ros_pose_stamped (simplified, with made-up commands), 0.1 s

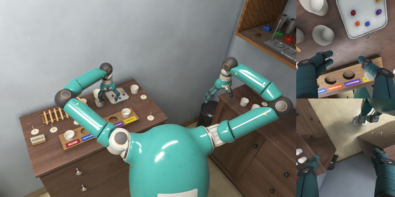R 283 -336 209, 0 0 -100, 0 100 0, 126, tips 0 -75 146, 12 74 147, -12 74 147. L 473 272 82, -2 0 -100, -3 -100 0, 62, tips 0 40 146, 12 -39 147, -12 -39 147. Base. Camera -595 227 1099, 71 -13 -69, -15 -99 4
right_pose: {position: {x: 0.2830, y: -0.3362, z: 0.2094}, orientation: {x: -0.001, y: 1.000, z: 0.000, w: 0.000}}
right_gripper: {position: 0.1261}
right_thumb: {thumb_x: 0.0000, thumb_y: -0.0749, thumb_z: 0.1456}
right_index: {index_x: 0.0115, index_y: 0.0736, index_z: 0.1467}
right_middle: {middle_x: -0.0115, middle_y: 0.0736, middle_z: 0.1467}
left_pose: {position: {x: 0.4727, y: 0.2723, z: 0.0816}, orientation: {x: 1.000, y: -0.017, z: -0.011, w: 0.000}}
left_gripper: {position: 0.0620}
left_thumb: {thumb_x: 0.0000, thumb_y: 0.0399, thumb_z: 0.1459}
left_index: {index_x: 0.0115, index_y: -0.0391, index_z: 0.1466}
left_middle: {middle_x: -0.0115, middle_y: -0.0394, middle_z: 0.1466}
base: {forward: 0.0000, left: 0.0000, turn_left: 0.000}

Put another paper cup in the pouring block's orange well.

right_pose: {position: {x: 0.2830, y: -0.3362, z: 0.2095}, orientation: {x: -0.001, y: 1.000, z: 0.000, w: 0.000}}
left_pose: {position: {x: 0.5021, y: 0.3089, z: 0.0776}, orientation: {x: 1.000, y: -0.016, z: -0.003, w: -0.001}}
left_gripper: {position: 0.0626}
left_thumb: {thumb_x: 0.0000, thumb_y: 0.0395, thumb_z: 0.1459}
left_index: {index_x: 0.0115, index_y: -0.0395, index_z: 0.1466}
left_middle: {middle_x: -0.0115, middle_y: -0.0397, middle_z: 0.1466}
base: {forward: -0.0001, left: 0.0001, turn_left: 0.000}
